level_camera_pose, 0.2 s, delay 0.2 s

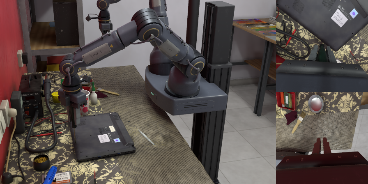R -186 514 1837, 0 100 0, -24 0 97, 8. L -243 621 1123, 0 100 0, 78 0 -62, 26. Base. Camera 747, 0 41 91, 100 -1 0
R453629709500600500476500597008 L439655531500600500578500438026 B500500500

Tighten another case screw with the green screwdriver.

R453629709500600500476500597009 L440656531500600500556500417000
